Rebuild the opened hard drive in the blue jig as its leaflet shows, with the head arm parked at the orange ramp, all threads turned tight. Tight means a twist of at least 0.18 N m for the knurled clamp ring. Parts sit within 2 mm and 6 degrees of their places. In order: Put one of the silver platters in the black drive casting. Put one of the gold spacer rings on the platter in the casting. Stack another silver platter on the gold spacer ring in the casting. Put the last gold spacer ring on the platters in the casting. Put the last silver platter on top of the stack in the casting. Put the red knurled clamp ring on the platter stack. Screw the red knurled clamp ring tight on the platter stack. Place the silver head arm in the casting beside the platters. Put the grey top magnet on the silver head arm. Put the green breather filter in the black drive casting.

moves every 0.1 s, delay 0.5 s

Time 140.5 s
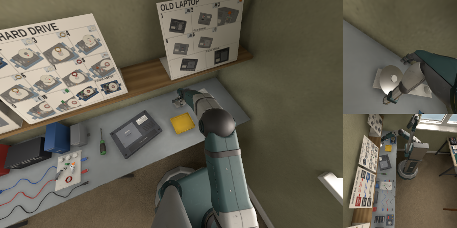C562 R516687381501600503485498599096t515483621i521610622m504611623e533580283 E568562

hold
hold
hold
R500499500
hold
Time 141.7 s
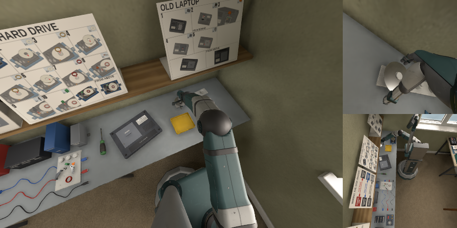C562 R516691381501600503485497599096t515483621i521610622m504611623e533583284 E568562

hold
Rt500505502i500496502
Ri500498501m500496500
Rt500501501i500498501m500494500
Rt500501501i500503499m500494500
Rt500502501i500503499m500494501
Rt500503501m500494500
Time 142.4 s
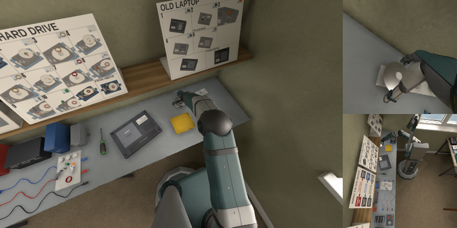C562 R516691381501600503485498599096t515488622i521605624m504606625e533583284 E568562

Rt500507501m500499500
Rt500503501
Ri500499500m500498500
hold
Ri500498501m500496500
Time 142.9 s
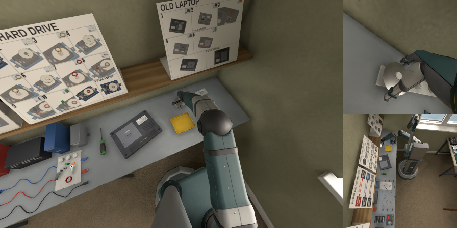C562 R516691381501600503485497599096t515490624i521607624m504598625e533583284 E568562

hold
hold
hold
R500499500
hold
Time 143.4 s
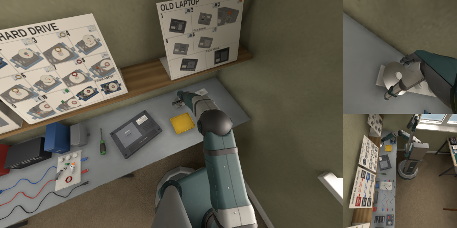C562 R516691381501600503485498599096t515491624i521606624m504599625e533583284 E568562

R500498500
R500498500
hold
R500499499
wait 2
R500498500t499502500m500498500
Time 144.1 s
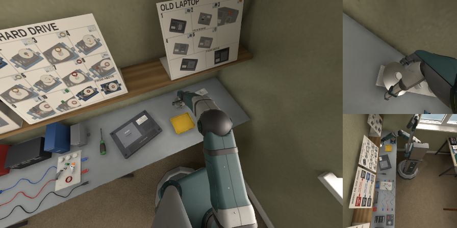C562 R516691381501600503485498599095t515491624i521605625m504598625e533583284 E568562

R500495500t499501500
R502490499m500497501
R505486496500501500500t500502501i500499501
R516484490500502500500m500497500
R527485484500504500500t500503501
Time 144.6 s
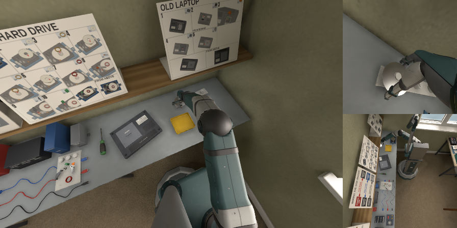C562 R516690381501600503485498599094t515492624i521605625m504598625e533583284 E568562

R538489479500506500500t500502500i500496501m500496500
R545492475500507500500i500493500m500495500
R548495473500508500500t500501499i500494500m500495500
R548497472499508500500t500502499i500496500m500495500
R549499473499509500500t500503499i500495500m500495500
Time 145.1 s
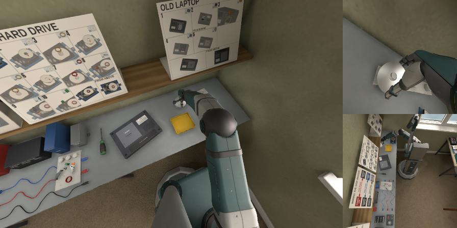C562 R522684377501600503488497599089t515495625i521603625m504595625e536575281 E568562

R533500482t500504500i500494500m500495500
R514500493t500505500i500495500m500495500
Rt500506500i500495500m500495500
R500500500500500500500t500505500i500495500m500495500
Rt500505500i500495500m500495500
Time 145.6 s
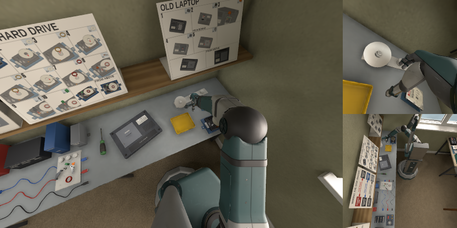C562 R543681365501600503501497600079t515498624i521595625m504588625e546564275 E568562

Rt500505500i500495500m500495500
Rt500505500i500495500m500495500
Rt500505500i500495500m500495500
Rt500505500i500495500m500495500
Rt500505500i500495500m500495500
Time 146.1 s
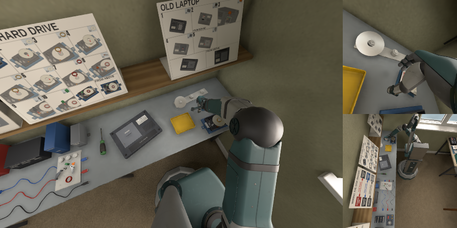C562 R549681362501600503505497600063t515505624i521586625m504580625e548563274 E568562

Rt500505500i500495500m500495500
Rt500505500i500495500m500495500
Rt500505500i500495500m500495500
Rt500505500i500495500m500495500
Rt500505500i500495500m500495500
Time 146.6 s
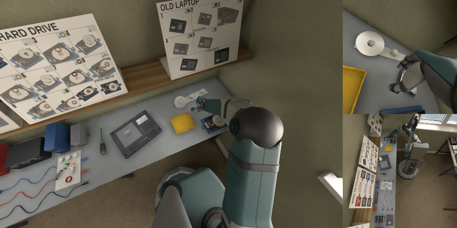C562 R549681362501600503504497600048t515513624i521579625m504572625e548563274 E568562

Rt500505500i500495500m500495500
Rt500505500i500495500m500495500
Rt500505500i500495500m500495500
Rt500505500i500495500m500495500
Rt500505500i500495500m500495500
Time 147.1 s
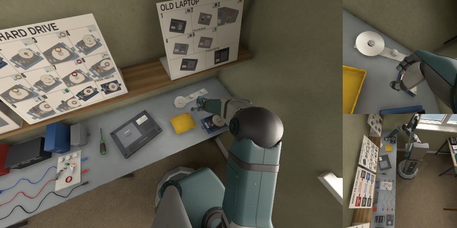C562 R549681362501600503504497600032t515520624i521571625m504564625e548563274 E568562

Rt500505500i500495500m500495500
Rt500505500i500495500m500495500
Rt500505500i500495500
Rt500505500i500494500
Rt500505500i500494500
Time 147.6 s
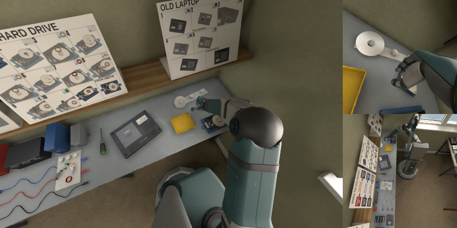C562 R549681362501600503504497600017t515528624i521563625m504557626e548563274 E568562

R498500501t500490500i500513500m500516500
R494499502t500477500i500526500m500528500
R489499504501499501500t500468500i500532500m500532500
R483499506502498501500i500525499
R479499508502497501500m500515499
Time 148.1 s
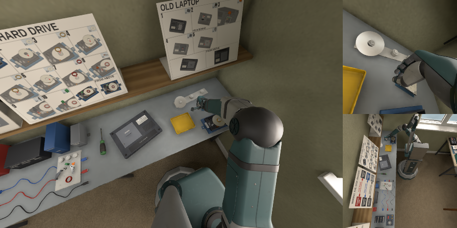C562 R549681362501600503504497600003t515535625i521555626m504551626e548563274 E568562

R477498509502497501500
R477499509502498501500
R477499509502498502500
R476499509501498502500
R476499509501498501500
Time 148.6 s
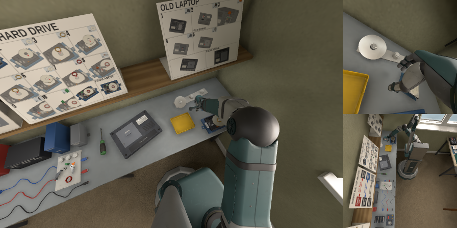C562 R543681364500600505502495600070t515504625i521590626m504587626e545564275 E568562

R476498509502497501500
R477499509502498501500
R477499509502498502500
R477499508502498502500
R480498507
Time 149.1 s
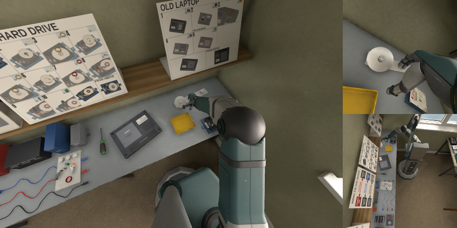C562 R532681369497600507498493600075t515502625i521592625m504592625e540566276 E568562

R485499505501499501500
R492500503
R496500501
hold
hold
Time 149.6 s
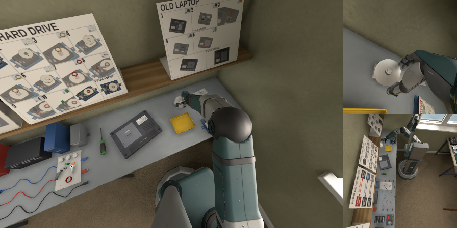C562 R520680374494599510494490599075t515502625i521592625m504592625e535569278 E568562

hold
R500502500501500500500
R501504499502501501500
R501508499502502502500
R501510499502502502500
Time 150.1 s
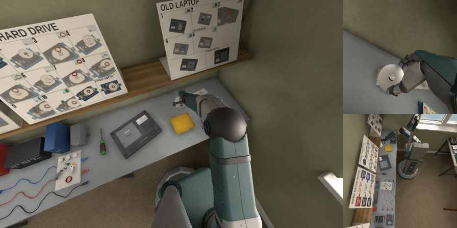C562 R516680375493599511494489599075t515502625i521592625m504592625e534570278 E568562

R501510499502501501500
R501508499
R500507499
R500506500
R500506500
R500505500
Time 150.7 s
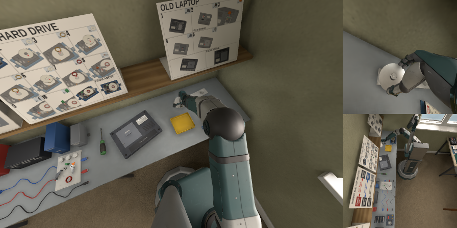C562 R517683375491599514496486599075t515502625i521592625m504592625e534572279 E568562

R500504499
R500503500
hold
R500500500
hold
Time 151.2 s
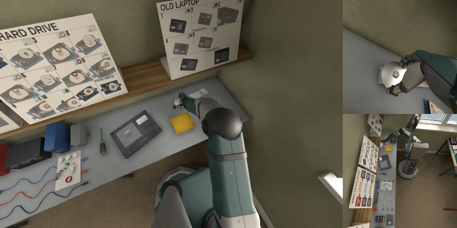C562 R517687375491599514496485599075t515502625i521592625m504592625e534574280 E568562

hold
hold
hold
R500500501
R500500503
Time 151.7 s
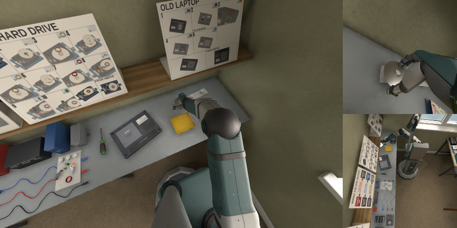C562 R517688375491599514496485599075t515502625i521592625m504592625e534575281 E568562

R500500504
R500500504
R500500504
R500500504
R500500504
R500499504
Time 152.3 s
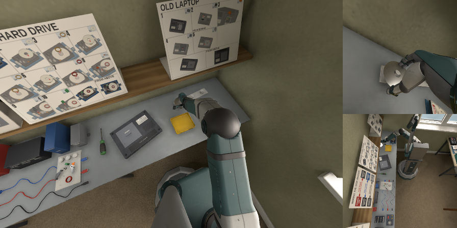C562 R517688376491599514496485599075t515502625i521592625m504592625e534576281 E568562

hold
R500500501
hold
hold
hold
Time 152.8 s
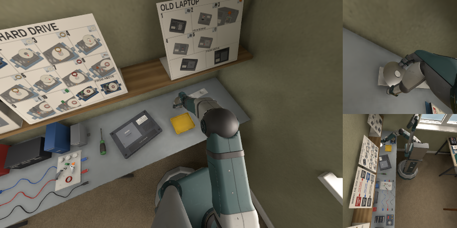C562 R517688378491599514496485599075t515502625i521592625m504592625e534577282 E568562

Rt500488499i500512500m500512500
Rt500481496i500519497m500519498
hold
hold
Ri500502499
hold
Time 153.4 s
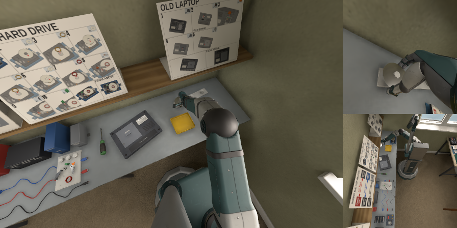C562 R517688378491599514496485599076t515502625i521592625m504592625e534577282 E568562

R500500501499500500500
R500500502498498498500
R499501504496496496500
R498502506493494494500
R498504506493493494500
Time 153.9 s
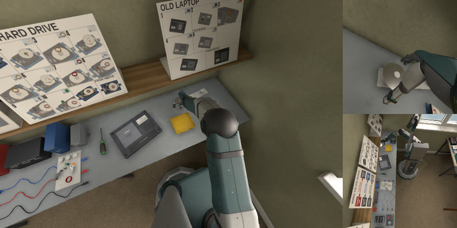C562 R517688378491599514496485599096t515483621i521610622m504610623e534577282 E568562

R498505505495494495500
R499505502497497497500
R500505501
R500503500
hold
